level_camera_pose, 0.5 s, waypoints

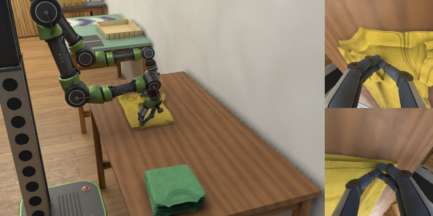R -117 849 1623, -45 89 -5, -68 -37 -63, 0, tips 0 -4 145, 12 6 147, -12 1 147. L -124 841 1953, -40 91 -13, 90 37 -23, 0, tips 0 7 146, 12 -5 148, -12 -3 147. Base. Camera 876, -1 43 90, 100 3 0
R471712656455589495432463437000t500500500i500500500m500500500 L469710738460591487590537477000t500500500i500500500m500500500 B500500500

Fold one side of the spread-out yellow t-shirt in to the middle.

R471712656456589495432463437000t500514492i500488494m500489494 L470711738460591487590536477000t500484492i500515493m500513493
